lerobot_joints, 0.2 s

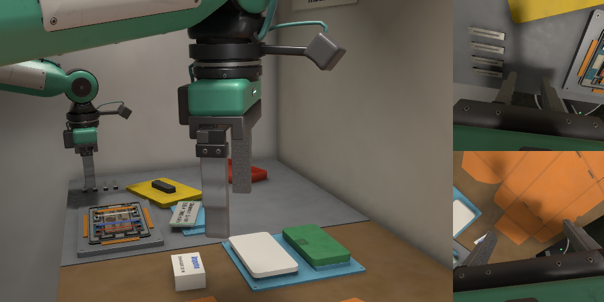R joints 41 10 -63 86 40 -98 60, 530 11 194, 0 0 -100, 0 -100 0, 110. L joints -43 6 37 108 29 -75 -5, 105 507 47, 1 1 -100, 47 -88 0, 40. Torso joints 823. Base. Camera 622 -423 353, -21 95 -24, 98 21 -3
{"right_j1.pos": 40.6, "right_j2.pos": 10.3, "right_j3.pos": -62.8, "right_j4.pos": 86.4, "right_j5.pos": 40.3, "right_j6.pos": -97.5, "right_j7.pos": 60.4, "right_grip.pos": 100, "left_j1.pos": -42.8, "left_j2.pos": 5.7, "left_j3.pos": 36.8, "left_j4.pos": 108.4, "left_j5.pos": 28.5, "left_j6.pos": -75.3, "left_j7.pos": -5.4, "left_grip.pos": 36, "t1.pos": 823.2, "forward.pos": 0.0, "left.pos": 0.0, "turn_left.pos": 0.0}

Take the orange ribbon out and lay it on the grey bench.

{"right_j1.pos": 40.6, "right_j2.pos": 10.3, "right_j3.pos": -62.8, "right_j4.pos": 86.5, "right_j5.pos": 40.2, "right_j6.pos": -97.6, "right_j7.pos": 60.4, "right_grip.pos": 100, "left_j1.pos": -40.0, "left_j2.pos": 3.5, "left_j3.pos": 32.5, "left_j4.pos": 111.3, "left_j5.pos": 23.1, "left_j6.pos": -77.8, "left_j7.pos": -1.2, "left_grip.pos": 28, "t1.pos": 823.2, "forward.pos": -0.2, "left.pos": 0.1, "turn_left.pos": 0.0}
